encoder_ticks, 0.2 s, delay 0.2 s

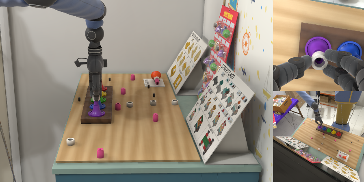R joints 104 61 -116 124 -73 -2 69, 599 -359 124, 1 3 -100, 14 99 3, 19, tips 0 -23 176, 15 20 178, -15 19 178. Torso joints 781. Base. Camera 316 -2031 695, 25 92 -31, 96 -26 1
3226,2740,727,3458,1217,2020,2834,19,0,-23,176,15,20,178,-15,19,178,781,0,0,2048

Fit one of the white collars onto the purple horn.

3203,2737,723,3449,1232,2002,2826,5,0,-14,173,15,13,176,-15,11,176,781,0,0,2048
